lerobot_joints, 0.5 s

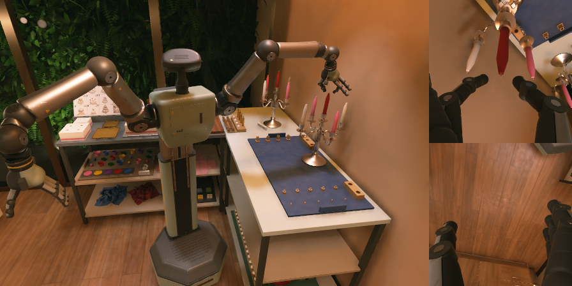R joints 149 17 122 83 40 61 68, 439 -631 361, 0 0 -100, 0 100 0, 126, tips 0 -75 145, 23 74 147, 0 74 147, -23 74 147. L joints 154 18 99 76 18 59 147, 259 815 491, -15 40 -90, -91 -42 -4, 35, tips 0 27 145, 23 -98 133, 0 -26 146, -23 -99 132. Torso joints 776. Base. Camera 1221 -414 914, -78 40 -48, 45 89 1
{"right_j1.pos": 148.9, "right_j2.pos": 17.0, "right_j3.pos": 121.6, "right_j4.pos": 82.7, "right_j5.pos": 39.6, "right_j6.pos": 60.9, "right_j7.pos": 67.6, "right_grip.pos": 100, "right_thumb_x.pos": 0.0, "right_thumb_y.pos": -75.3, "right_thumb_z.pos": 145.1, "right_index_x.pos": 23.0, "right_index_y.pos": 73.6, "right_index_z.pos": 146.7, "right_middle_x.pos": 0.0, "right_middle_y.pos": 73.6, "right_middle_z.pos": 146.7, "right_ring_x.pos": -23.0, "right_ring_y.pos": 73.6, "right_ring_z.pos": 146.7, "left_j1.pos": 153.7, "left_j2.pos": 17.9, "left_j3.pos": 98.9, "left_j4.pos": 76.0, "left_j5.pos": 18.5, "left_j6.pos": 58.5, "left_j7.pos": 147.0, "left_grip.pos": 28, "left_thumb_x.pos": 0.0, "left_thumb_y.pos": 27.2, "left_thumb_z.pos": 144.9, "left_index_x.pos": 23.0, "left_index_y.pos": -98.1, "left_index_z.pos": 132.9, "left_middle_x.pos": 0.0, "left_middle_y.pos": -25.6, "left_middle_z.pos": 146.1, "left_ring_x.pos": -23.0, "left_ring_y.pos": -98.7, "left_ring_z.pos": 132.5, "t1.pos": 775.8, "forward.pos": 0.0, "left.pos": 0.0, "turn_left.pos": 0.0}

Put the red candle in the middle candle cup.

{"right_j1.pos": 148.9, "right_j2.pos": 17.0, "right_j3.pos": 121.6, "right_j4.pos": 82.7, "right_j5.pos": 39.6, "right_j6.pos": 60.9, "right_j7.pos": 67.6, "right_grip.pos": 100, "right_thumb_x.pos": 0.0, "right_thumb_y.pos": -75.3, "right_thumb_z.pos": 145.1, "right_index_x.pos": 23.0, "right_index_y.pos": 73.6, "right_index_z.pos": 146.8, "right_middle_x.pos": 0.0, "right_middle_y.pos": 73.6, "right_middle_z.pos": 146.8, "right_ring_x.pos": -23.0, "right_ring_y.pos": 73.6, "right_ring_z.pos": 146.8, "left_j1.pos": 157.2, "left_j2.pos": 5.2, "left_j3.pos": 95.5, "left_j4.pos": 89.4, "left_j5.pos": 19.6, "left_j6.pos": 58.3, "left_j7.pos": 144.9, "left_grip.pos": 28, "left_thumb_x.pos": 0.0, "left_thumb_y.pos": 27.5, "left_thumb_z.pos": 145.1, "left_index_x.pos": 23.0, "left_index_y.pos": -101.8, "left_index_z.pos": 129.1, "left_middle_x.pos": 0.0, "left_middle_y.pos": -26.1, "left_middle_z.pos": 146.0, "left_ring_x.pos": -23.0, "left_ring_y.pos": -101.7, "left_ring_z.pos": 129.6, "t1.pos": 775.8, "forward.pos": 0.0, "left.pos": 0.0, "turn_left.pos": 0.0}
